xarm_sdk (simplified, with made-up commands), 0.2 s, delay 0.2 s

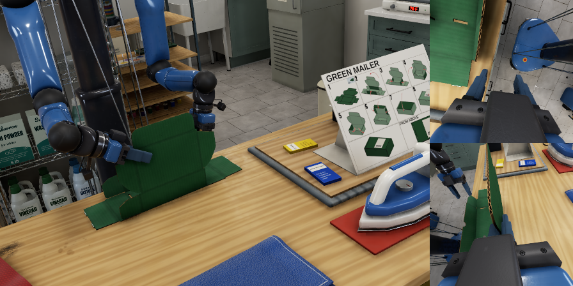R 582 -58 1077, -2 84 -54, 100 4 2, 7. L 366 195 938, 2 -24 -97, -100 -7 -1, 60. Base. Camera 1638 -348 1624, -81 38 -44, 47 87 -11
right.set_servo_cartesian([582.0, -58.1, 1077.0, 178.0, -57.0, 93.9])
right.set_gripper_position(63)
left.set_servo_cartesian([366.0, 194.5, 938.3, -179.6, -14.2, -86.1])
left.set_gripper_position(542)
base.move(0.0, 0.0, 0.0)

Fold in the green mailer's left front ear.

right.set_servo_cartesian([581.2, -56.9, 1070.7, 179.7, -57.2, 92.2])
right.set_gripper_position(1)
left.set_servo_cartesian([384.5, 153.7, 937.6, -180.4, -12.0, -87.6])
left.set_gripper_position(601)
base.move(0.1, 0.1, 0.0)
